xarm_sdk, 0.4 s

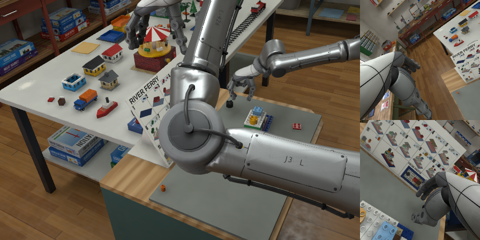R 634 -538 130, 1 1 -100, 100 4 1, 42, tips 14 22 134, 26 80 135, 7 80 135, -11 43 71. L 675 -5 598, 0 0 -100, -100 0 0, 104, tips 9 10 133, 25 -112 135, 6 -113 135, -11 -113 131. Base. Camera 293 661 957, 37 -71 -60, -90 -42 -6
right.set_servo_cartesian([633.7, -537.5, 130.2, 179.6, -0.4, 92.1])
right.set_gripper_position(344)
right.move_thumb(13.9, 21.8, 134.1)
right.move_index(25.8, 79.8, 135.3)
right.move_middle(7.2, 80.2, 135.1)
right.move_ring(-11.0, 43.2, 71.0)
left.set_servo_cartesian([675.2, -5.3, 598.4, 179.9, 0.2, -90.0])
left.set_gripper_position(850)
left.move_thumb(8.8, 9.9, 133.1)
left.move_index(24.9, -112.5, 134.8)
left.move_middle(6.5, -112.5, 135.3)
left.move_ring(-11.4, -113.3, 131.3)
base.move(0.0, 0.0, 0.0)

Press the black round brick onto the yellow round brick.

right.set_servo_cartesian([695.4, -612.1, 100.5, 179.7, 0.0, 92.5])
right.set_gripper_position(343)
right.move_thumb(13.5, 21.6, 134.1)
right.move_index(25.8, 79.9, 135.3)
right.move_ring(-11.0, 43.7, 70.5)
left.set_servo_cartesian([674.9, -4.8, 598.5, 179.9, 0.1, -90.0])
